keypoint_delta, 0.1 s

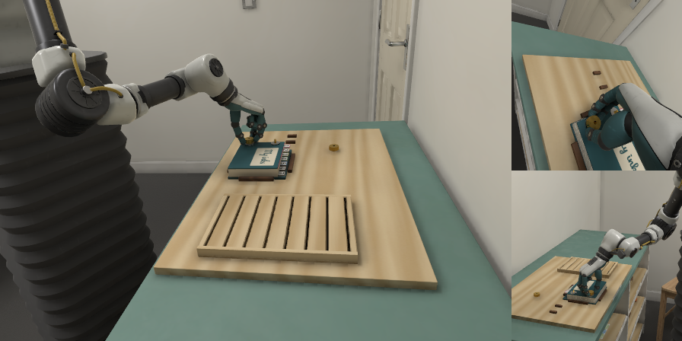R -49 340 932, 0 100 1, 86 0 52, 17, tips 15 29 125, 24 60 126, 6 62 125, -10 42 56, -22 42 51. Base. Camera 404, -4 43 90, 100 9 0

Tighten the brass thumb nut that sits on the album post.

R500500500510500516491500479t502515496i498492498m500493497r500500500l500500500 B500500500
